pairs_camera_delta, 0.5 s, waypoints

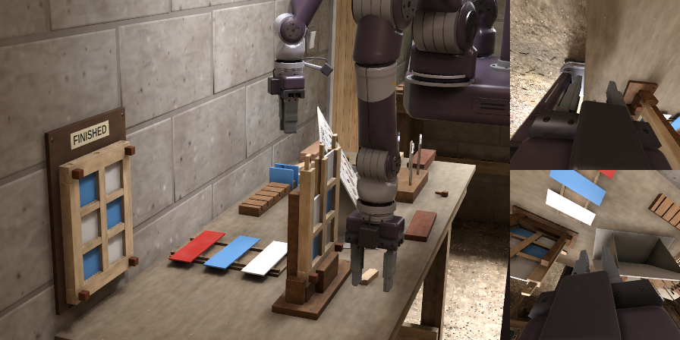R 76 -101 1845, 0 96 27, -25 -26 93, 27. L 214 200 1452, -1 96 27, -90 -12 42, 48. Base. Camera 710, 1 -96 -27

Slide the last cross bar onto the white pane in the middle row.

R: position x=-34 y=+51 z=+160 rotation rx=+0.1 ry=+35.2 rz=+10.0 | L: position x=+0 y=+0 z=+0 rotation rx=-0.1 ry=+0.0 rz=+0.0 | base forward=+0 left=+0 turn_left=+0.0
